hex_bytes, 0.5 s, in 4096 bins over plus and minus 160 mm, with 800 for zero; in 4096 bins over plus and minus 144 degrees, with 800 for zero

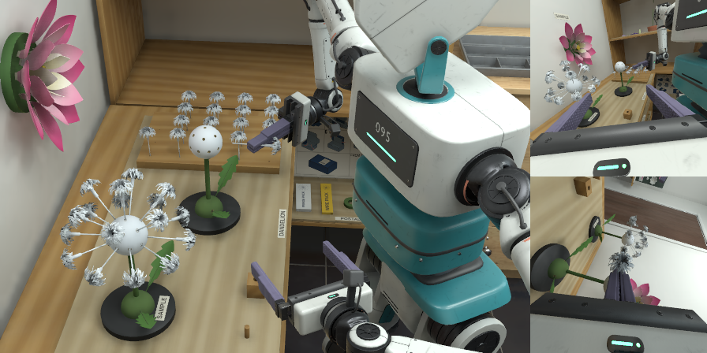R -18 936 1372, -72 9 -69, 3 -99 -15, 1. L 57 860 903, -39 17 90, 92 0 40, 128. Base. Camera 1924, 1 60 80, 100 -1 0

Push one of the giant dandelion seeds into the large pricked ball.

79380688A7FF8047FFFF9800800800800800800000800800800
